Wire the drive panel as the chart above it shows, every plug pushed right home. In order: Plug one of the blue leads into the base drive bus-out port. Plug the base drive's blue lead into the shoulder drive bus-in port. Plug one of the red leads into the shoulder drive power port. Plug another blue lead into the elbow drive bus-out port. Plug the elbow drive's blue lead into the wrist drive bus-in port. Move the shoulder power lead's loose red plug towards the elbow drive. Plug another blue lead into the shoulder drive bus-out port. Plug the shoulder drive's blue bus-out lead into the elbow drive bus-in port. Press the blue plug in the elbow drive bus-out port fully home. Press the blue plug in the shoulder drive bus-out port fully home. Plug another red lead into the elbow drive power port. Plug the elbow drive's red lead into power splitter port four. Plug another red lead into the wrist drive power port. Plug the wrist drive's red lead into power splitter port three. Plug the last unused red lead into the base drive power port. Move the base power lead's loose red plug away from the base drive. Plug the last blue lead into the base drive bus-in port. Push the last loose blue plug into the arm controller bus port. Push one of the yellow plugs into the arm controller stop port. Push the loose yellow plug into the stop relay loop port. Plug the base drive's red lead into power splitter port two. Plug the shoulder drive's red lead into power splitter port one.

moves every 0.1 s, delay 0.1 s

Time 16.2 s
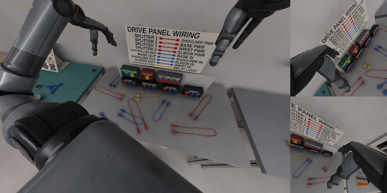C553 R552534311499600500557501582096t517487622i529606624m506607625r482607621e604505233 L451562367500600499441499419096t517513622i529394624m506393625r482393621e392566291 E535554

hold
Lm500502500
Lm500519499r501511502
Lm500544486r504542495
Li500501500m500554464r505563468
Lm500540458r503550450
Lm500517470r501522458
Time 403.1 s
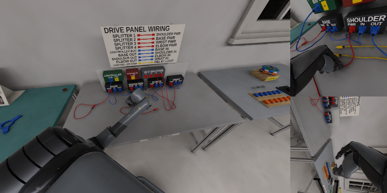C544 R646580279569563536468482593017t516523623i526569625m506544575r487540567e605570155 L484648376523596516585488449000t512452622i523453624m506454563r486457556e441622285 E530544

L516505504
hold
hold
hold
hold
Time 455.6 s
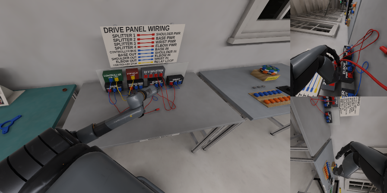C544 R646580279569563536468482593017t516523623i526569625m506544575r487540567e604570154 L515619383504562579412540473000t517466607i525442609m506455563r486457556e418612286 E530544

L505492552500499498500
L497495552
L493497548
L492498542
L492500533
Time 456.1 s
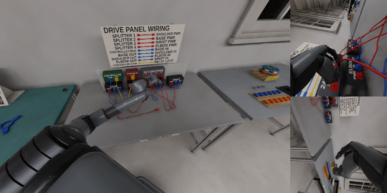C544 R646581279569563536468482593017t516523623i526569625m506544575r487540567e604570154 L517615409504562578413541472000t517466607i525442609m506455563r486457556e428606304 E530544

L493500524
L496500512
Lt503490496i499511493
Lt502494498i499508495
hold
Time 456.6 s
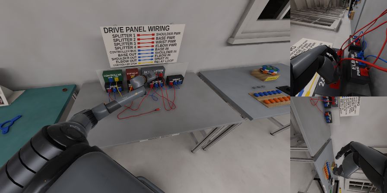C544 R646581279569563536468482593017t516523623i526569625m506544575r487540567e604570154 L514615417504562579413541472001t517466607i525442609m506455563r486457556e430602310 E530544

L500500501
L501499503
L502499504499501500500
L501499505
L499499505
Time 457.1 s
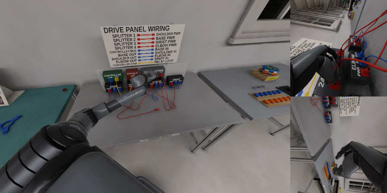C544 R646581279569563536468482593017t516523623i526569625m506544575r487540567e604570154 L515615419505562578413541472001t517466607i525442609m506455563r486457556e430601311 E530544

L498500505
L498499506
hold
L499500503t502492497i499508495
Lt502490496i499510494
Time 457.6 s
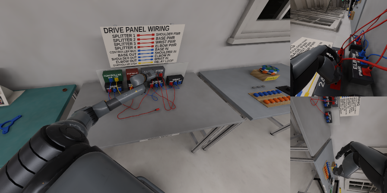C544 R646581279569563536468482593017t516523623i526569625m506544575r487540567e604570154 L514615421505562578413541472001t517466608i525442608m506455563r486457556e430600313 E530544

Lt502489495i499511493
Lt503485492i499515490m500500501
L499500504t505476486i499522483r500501501
L498500506t506471481i498526478
L498501508
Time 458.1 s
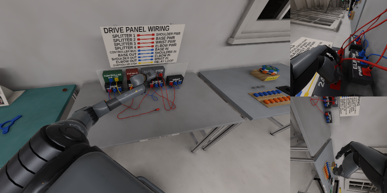C544 R646581279569563536468482593017t516523623i526569625m506544575r487540567e604570155 L515615421505562578413541472001t517466608i525442608m506455564r486457557e431599313 E530544

L498501510t506470480
L497501511500500500500i498526477m500500499r500499499
L497501511
Li498526480
L498502508
